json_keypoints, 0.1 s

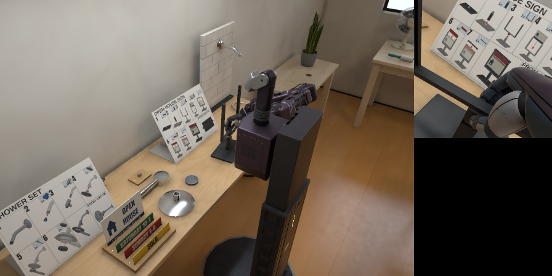R 339 -293 131, -1 32 -95, 98 19 5, 13, tips 13 30 104, 17 55 105, 4 55 105, -10 50 102, -23 51 91. Base. Camera -391 1053 1161, 45 -68 -58, -83 -56 3
{"arm": {"points": [340.2, -331.7, 244.4, 322.9, -296.2, 129.9, 355.3, -290.1, 131.6], "thumb": [13.1, 29.7, 103.6], "index": [16.6, 55.4, 105.4], "middle": [3.6, 55.3, 105.0], "ring": [-10.3, 50.2, 102.4], "little": [-22.5, 50.6, 91.1]}, "base": [0.0, 0.0, 0.000]}

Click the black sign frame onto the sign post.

{"arm": {"points": [339.9, -331.5, 239.4, 329.1, -294.9, 125.2, 348.8, -291.2, 126.3], "thumb": [15.3, 54.7, 91.7], "index": [17.0, 35.8, 98.0], "middle": [3.8, 46.9, 101.7], "ring": [-10.3, 49.5, 102.4], "little": [-22.5, 50.5, 91.1]}}
